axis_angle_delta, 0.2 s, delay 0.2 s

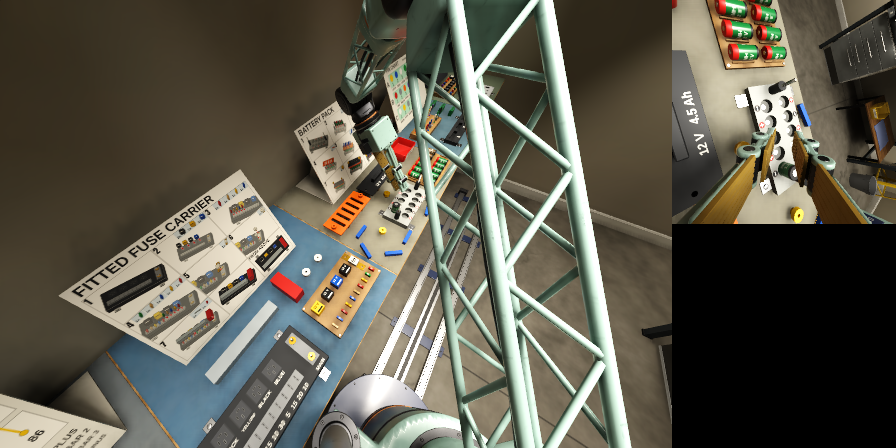R 684 408 938, 5 -62 -79, -38 -74 55, 29. Base. Camera 41 252 1513, 50 34 -80, 57 -82 0

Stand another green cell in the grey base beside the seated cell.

position: 5.6 0.5 -0.2; rotation: -0.12 0.63 0.77 30.9
base: 0.0 0.0 0.0
